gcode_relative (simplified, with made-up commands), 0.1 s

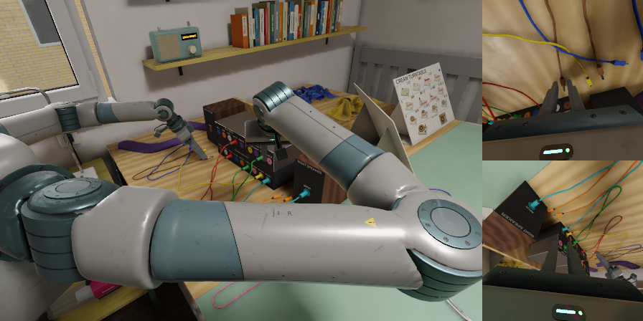R 558 -353 202, 54 20 -82, -34 94 0, 21. L 760 18 29, 31 -33 -89, 72 69 -1, 23. Base. Camera -64 -543 595, 77 35 -53, 38 -92 -7

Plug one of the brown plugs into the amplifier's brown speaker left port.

T2 G91 G1 X-0.1 Y-0.3 Z-1.9
